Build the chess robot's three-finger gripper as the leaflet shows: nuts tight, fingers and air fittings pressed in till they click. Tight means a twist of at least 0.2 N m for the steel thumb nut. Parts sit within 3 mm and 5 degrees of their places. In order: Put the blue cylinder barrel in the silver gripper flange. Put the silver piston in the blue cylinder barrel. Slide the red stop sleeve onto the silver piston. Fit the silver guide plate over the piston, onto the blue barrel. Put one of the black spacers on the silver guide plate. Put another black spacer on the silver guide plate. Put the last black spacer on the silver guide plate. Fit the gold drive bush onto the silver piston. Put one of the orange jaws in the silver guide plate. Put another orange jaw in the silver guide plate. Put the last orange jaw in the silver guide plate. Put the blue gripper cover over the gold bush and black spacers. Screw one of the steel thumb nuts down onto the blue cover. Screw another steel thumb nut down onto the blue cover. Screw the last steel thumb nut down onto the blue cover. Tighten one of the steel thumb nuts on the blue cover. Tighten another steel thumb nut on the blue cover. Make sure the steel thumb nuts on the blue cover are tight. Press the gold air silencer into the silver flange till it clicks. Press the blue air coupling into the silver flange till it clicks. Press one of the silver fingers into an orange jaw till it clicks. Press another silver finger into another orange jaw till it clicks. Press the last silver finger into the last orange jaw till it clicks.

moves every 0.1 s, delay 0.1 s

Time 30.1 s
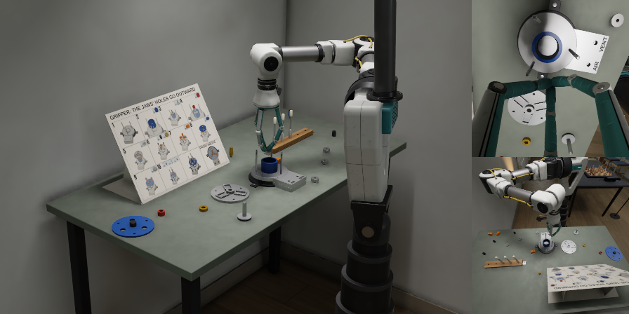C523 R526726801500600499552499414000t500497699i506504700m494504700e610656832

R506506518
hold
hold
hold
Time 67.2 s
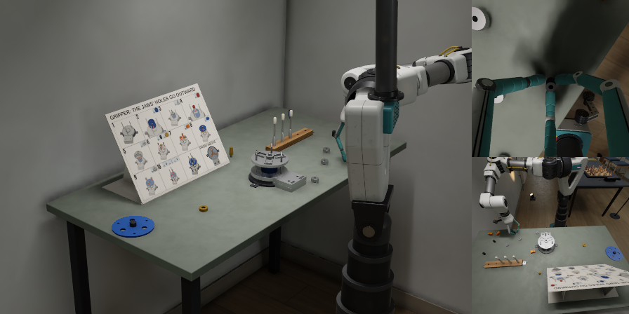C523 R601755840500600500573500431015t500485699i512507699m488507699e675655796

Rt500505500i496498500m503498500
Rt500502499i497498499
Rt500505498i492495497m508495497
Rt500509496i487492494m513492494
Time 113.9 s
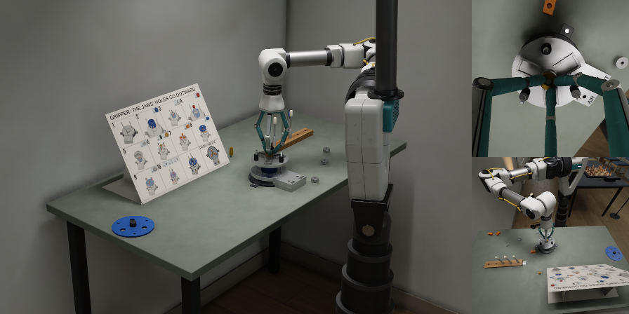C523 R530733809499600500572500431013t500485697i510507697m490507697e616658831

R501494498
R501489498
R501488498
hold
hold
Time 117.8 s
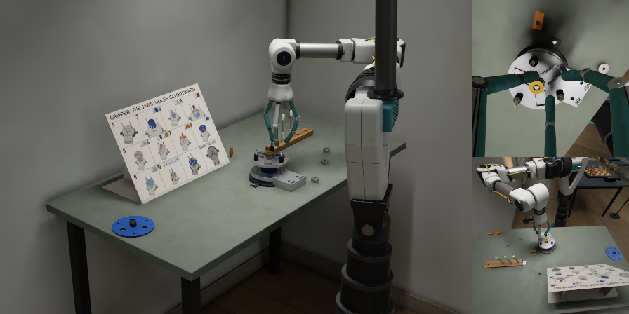C523 R539725815499600500570500429038t500474700i522513700m478513699e628654828

R553510533500507499500
R553511533500508500500e550487474
R553512533500508500500e547490473
R554512533500508500500e542491473
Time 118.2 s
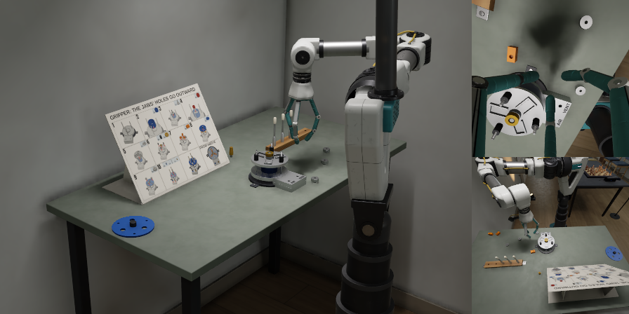C523 R557729826500600500564500423038t500474700i522513700m478513699e646649820

R554512533501508500500e538491473
R553511534501508500500e534491474
R554511533501509500500e530493475
R554512533500509500500e524495478
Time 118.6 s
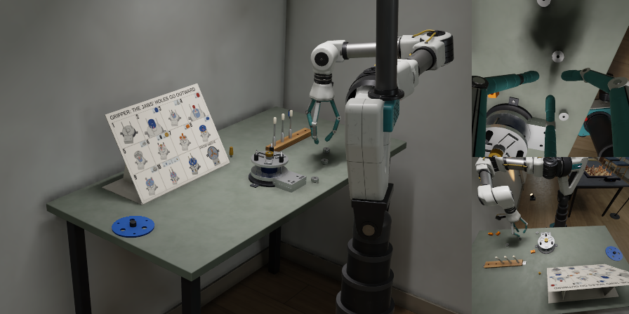C523 R576733838499600500556500417038t500474700i522512700m478513699e660646810

R553512533500508500500e521496480
R553512533500508500500e518498482
R553511533501508500500e515500485
R553511533501508500500e513502487
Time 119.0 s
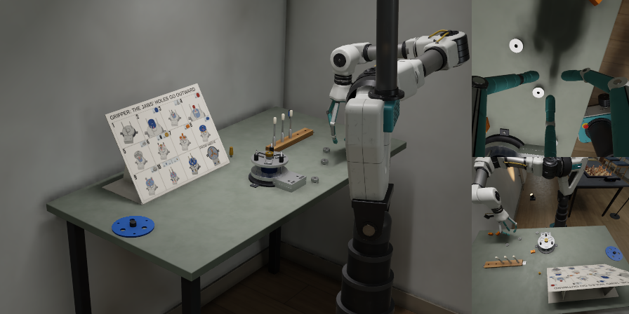C523 R594738849499600499548500412038t500474700i522512700m478513699e668644802

R553511533501507499500e510504490
R551513532501506499500e507505493
R546513529501505500500e504508497
R537514523500504500500e502508499
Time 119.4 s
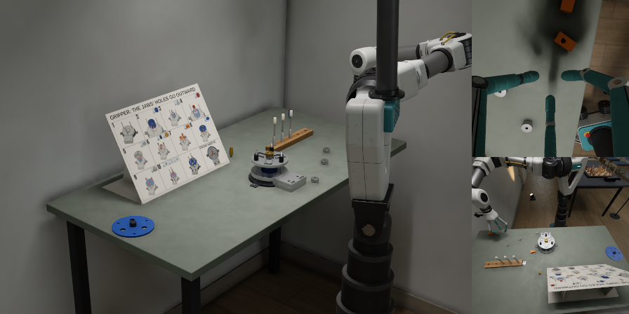C523 R612742861500600500540500408038t500474700i522512700m478513699e673645798

R527513516500503500500
R515509508
R505503503501501499500
hold
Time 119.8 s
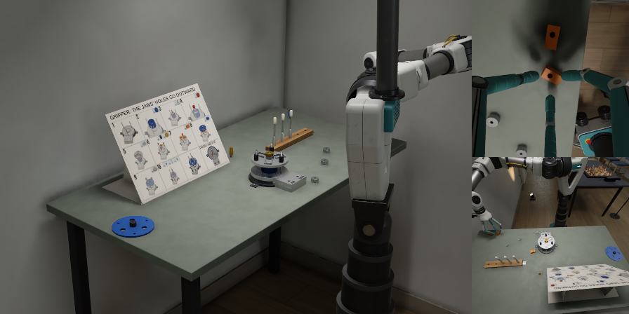C523 R623747867499600499536499407038t500474700i522512700m478513699e673646797

hold
hold
hold
hold
R499499499
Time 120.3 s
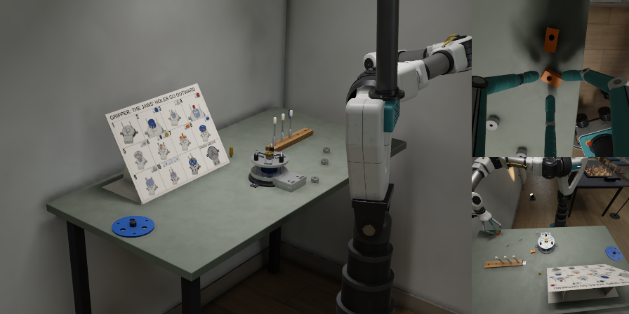C523 R624747867500600500536500407038t500474700i522512700m478513699e673646797

hold
R499499499
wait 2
R499505498t500499500i501501500m499501500
R500512498500499500500
R500516498
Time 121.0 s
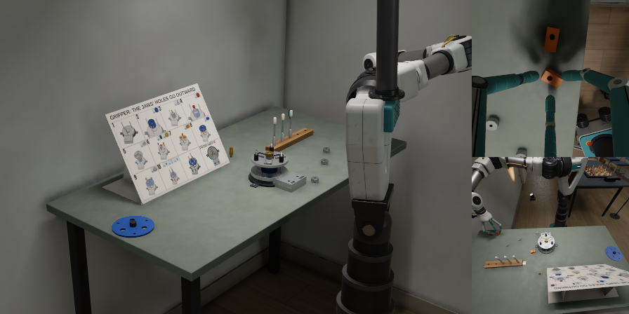C523 R623748867500600500536500407039t500474700i522513700m478513699e673646797

R500515499
R500509499
hold
hold
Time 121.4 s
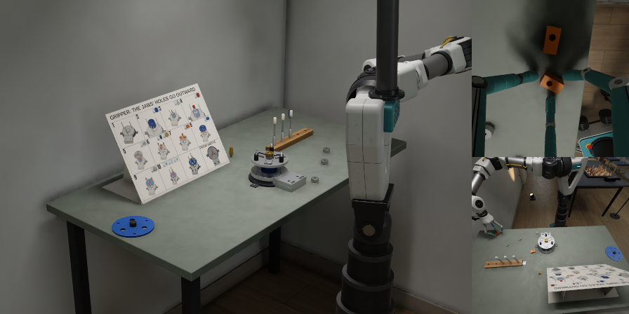C523 R623753867500600500537500407040t500473700i523513700m477513699e672648799

hold
Rt500505500i497498501m503498501
hold
Rt500505500
Rt500503500i497498501m503498501
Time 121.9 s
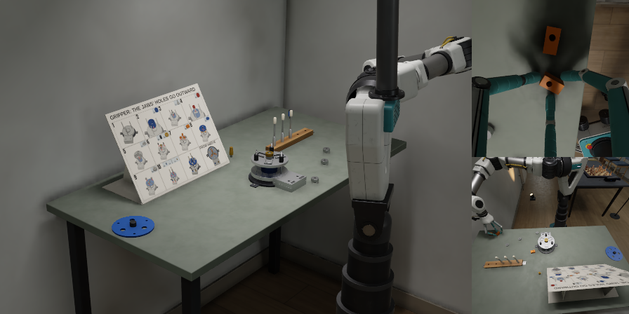C523 R623753867500600500537500407033t500478700i520512701m480512700e672648799

Ri497498501m503498501
Ri496498500m504498500
Ri495497500m505497500
Ri495497499m505497499
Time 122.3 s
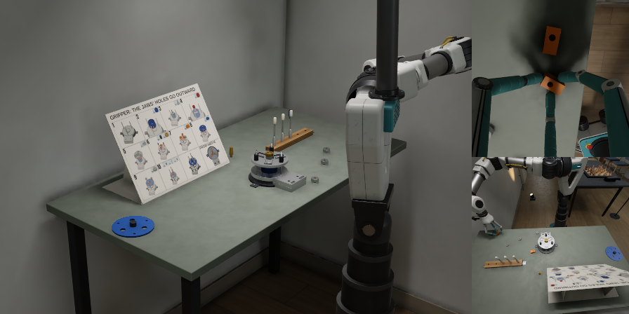C523 R623753867500600500537500407026t500480700i517510701m484510701e672648799

Ri495497499m505497499
Ri494497499m506497499
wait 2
Rm505499499
Rt500501499
R497495497
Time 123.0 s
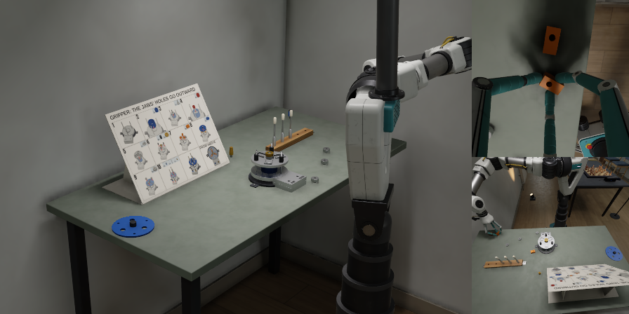C523 R623753867500600500537500407021t500480700i514507702m486507701e672648799

R493487495
R483479490500498500500e499499501
R470474483500496500500
R457474476500495500500
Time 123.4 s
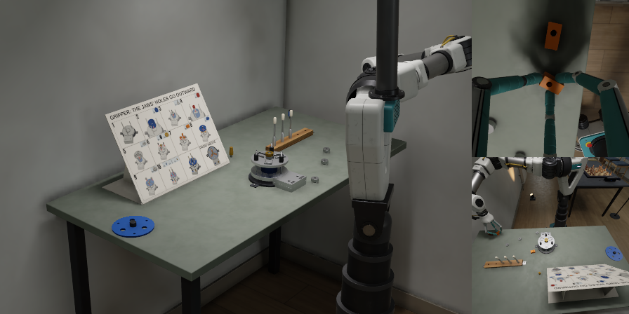C523 R621750866500600500537500407021t500480699i514507702m486507701e673646798

R448476471500494500500
R444478469500493500500e487499514
R443480468500492500500
R443482468500491500500
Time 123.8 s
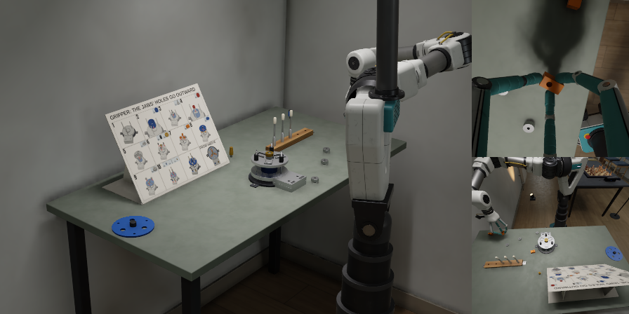C523 R605742858500600500543500410021t500480699i514507702m486507701e670644800

R443483468499491500500
R443483467499491500500e475505523
R443482467499491501500e472509524
R443482468500490501500e469510525
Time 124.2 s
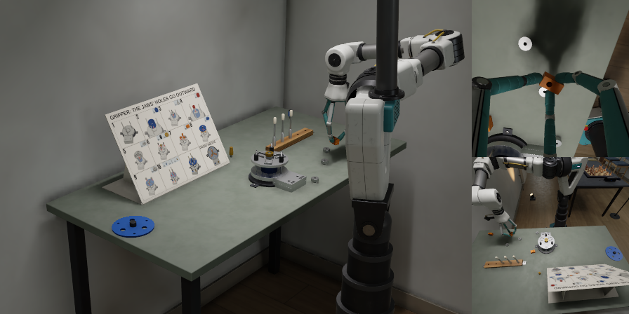C523 R586736848500600500553500415021t500480699i514507702m486507701e663645807

R443482468500490500500e464510527
R443482468500490500500e461510527
R443482467500491500500e456512527
R443482467499491501500
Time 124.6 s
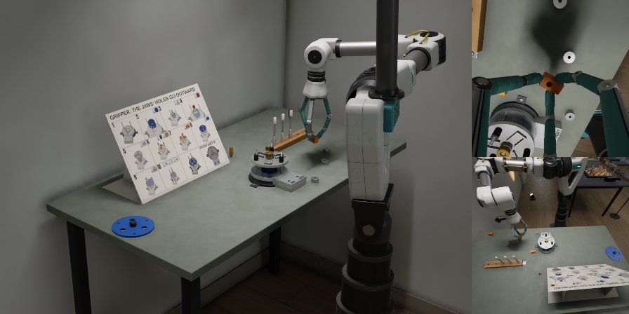C523 R566731837500600500562500422021t500480699i514507702m486507701e652648816

R443482467499491501500
R443483468500491500500
R443484468500492500500
R444489468500492500500
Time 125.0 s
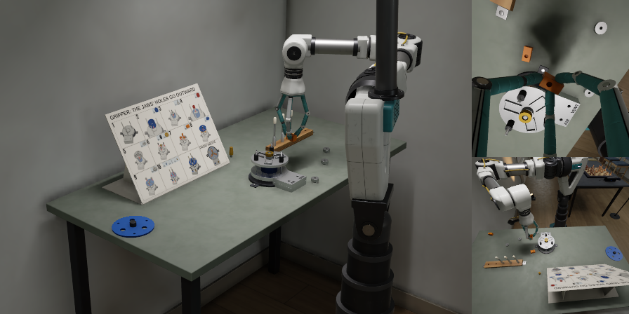C523 R546725827500600500570500429021t500480699i514507702m486507701e635652826

R446497468500493500500
R456507473500494501500
R470516481
R485517490
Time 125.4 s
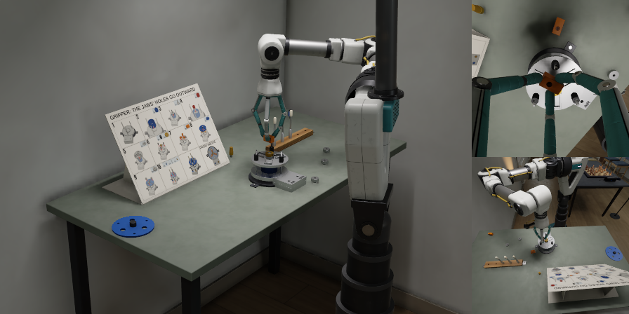C523 R527724817500600500576500435021t500480699i514507702m486507701e614657831

R495511495
R499504498
hold
hold
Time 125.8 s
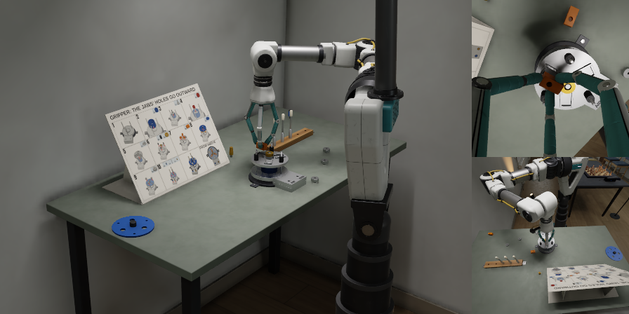C523 R523729815499600500577500436021t500480699i514507702m486507701e610659832

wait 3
R502498499
hold
hold
R501499498
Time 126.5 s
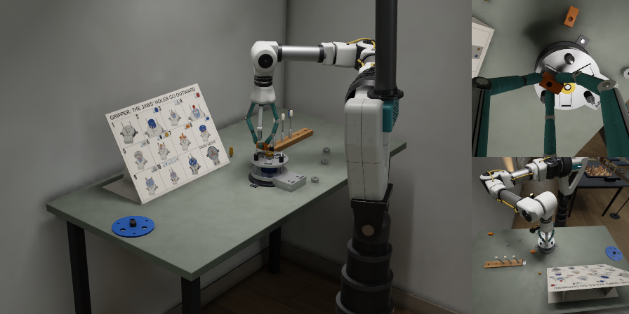C523 R523728815499600500577500436021t500480699i514507702m486507701e611659832

R501499498501500499500
hold
hold
R501499499
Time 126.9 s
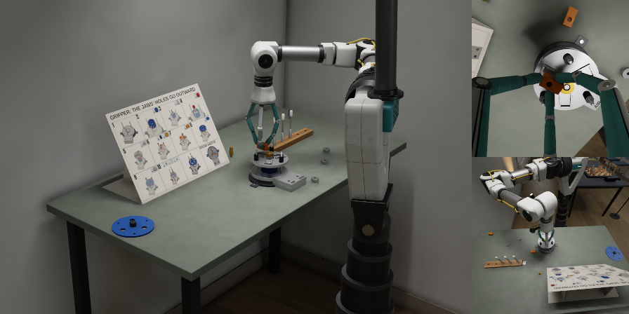C523 R523728815500600500577500436021t500480699i514507702m486507701e610659832

R502500499
R502502499
R501504499
R500505499
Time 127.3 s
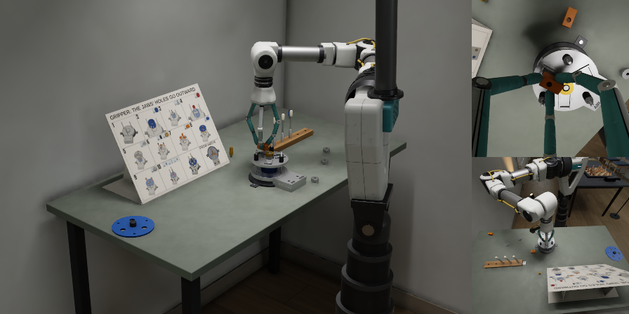C523 R523729815500600500577500436021t500480699i514507702m486507701e611659832

R500505499
R501505498
R501505498
R501505499
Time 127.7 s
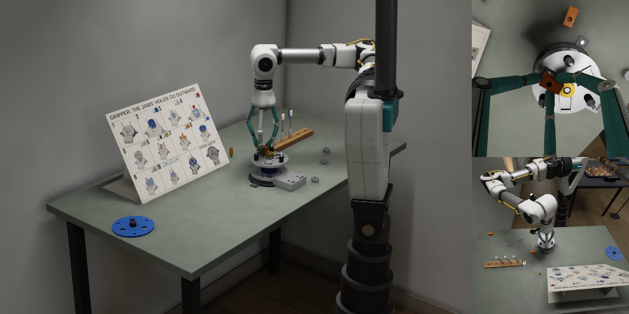C523 R523731815500600500577500436021t500480699i514507702m486507701e611659832

R501505499
R500505499
R500505499
R500505499
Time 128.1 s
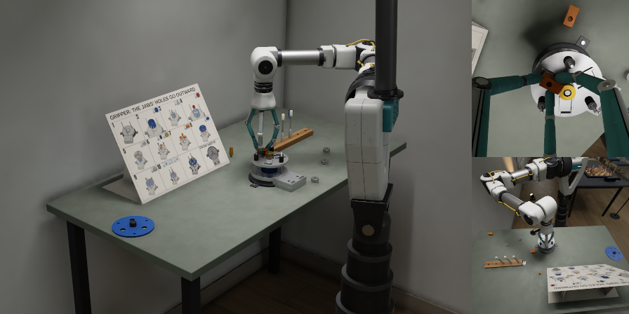C523 R523734815500600500577500436021t500480699i514507702m486507701e611660832

R501505499
hold
hold
hold
Rt500495500i503502500m497502500
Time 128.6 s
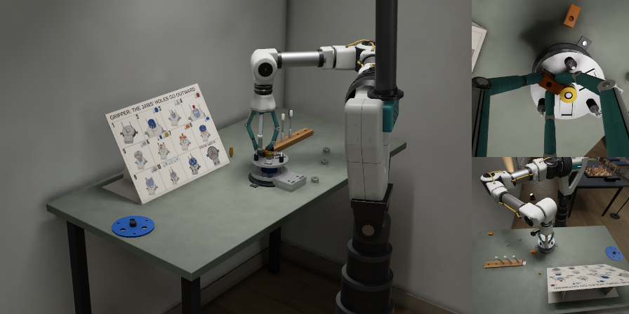C523 R523735815500600500577500436021t500480699i514507701m486507701e611660832

Rt500496500i503502499m497502499
Rt500496500
Ri504503500m496503500
Rt500499500i504503500m496503500
